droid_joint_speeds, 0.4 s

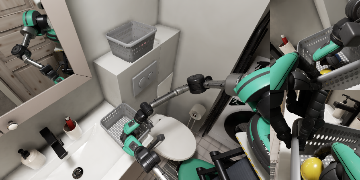R joints 44 46 -50 83 64 -42 14, 588 -202 863, 1 27 -96, 97 24 7, 52, tips 15 13 124, 24 81 125, 6 80 125, -10 40 60, -21 40 55. L joints 71 11 -79 69 70 -37 16, 566 -149 943, -3 -33 -95, -72 66 -20, 0, tips 16 -36 125, 26 -49 125, 6 -52 125, -10 -43 56, -22 -42 51. Torso joints 312. Camera 540 167 1678, 0 -69 -72, -100 5 -5

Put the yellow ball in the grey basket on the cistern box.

[0.08, 0.07, -0.03, 0.07, 0.05, -0.06, 0.04, 0.61, 0.000, 0.000, 0.000, 0.000, 0.000, 0.000, 0.000, 0.000, 0.000, 0.000, 0.000, -0.002, -0.001, 0.003, -0.005, 0.00, 0.00, 0.00, 0.01, 0.00, 0.00, 0.01, 1.00, 0.000, 0.000, 0.000, 0.000, 0.000, 0.000, 0.000, 0.000, 0.000, 0.000, 0.000, 0.000, 0.000, 0.000, 0.000, -0.002]
